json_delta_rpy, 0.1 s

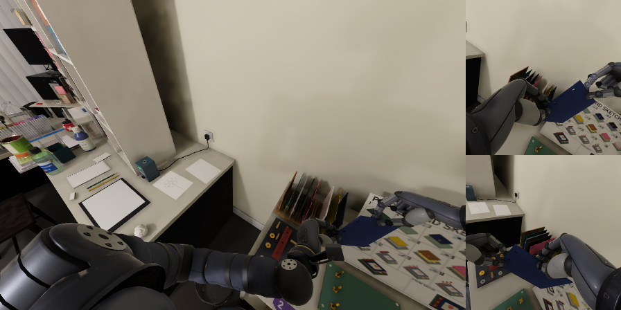R 498 -205 342, -13 33 -94, 85 53 6, 0, tips 16 42 124, 24 54 125, 7 54 125, -10 43 56, -22 42 50. L 442 -122 274, 50 -76 -41, -83 -56 1, 0, tips 15 -39 124, 24 -52 125, 7 -52 125, -10 -40 61, -21 -39 55. Base. Camera 125 41 740, 67 37 -64, 48 -88 0

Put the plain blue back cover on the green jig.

{"right": {"grip": 0.01, "thumb": {"thumb_x": -1.0, "thumb_y": -7.0, "thumb_z": 2.5}, "index": {"index_x": 1.0, "index_y": 4.0, "index_z": 1.5}, "middle": {"middle_x": 0.5, "middle_y": 4.0, "middle_z": 2.0}}, "left": {"position": {"x": -3.4, "y": -2.8, "z": 0.6}, "rotation": {"roll": -1.7, "pitch": 1.6, "yaw": 0.8}}}
